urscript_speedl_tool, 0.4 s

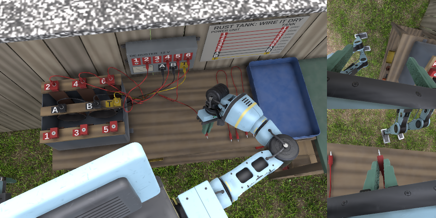R 198 1155 289, -10 87 -49, -89 -30 -35, 11. L -521 974 -3, 1 100 0, -9 0 100, 110. Base. Camera 2075, 1 95 32, 100 -1 0

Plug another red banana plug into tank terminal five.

speedl(in_tool([-0.004, 0.213, -0.150, -0.26, -0.29, -0.63]), a=5) # right
rq_move(255) # right
speedl(in_tool([0.000, 0.000, 0.000, 0.00, 0.00, 0.00]), a=5) # left
rq_move(0) # left
set_base([0.000, 0.000, 0.000])
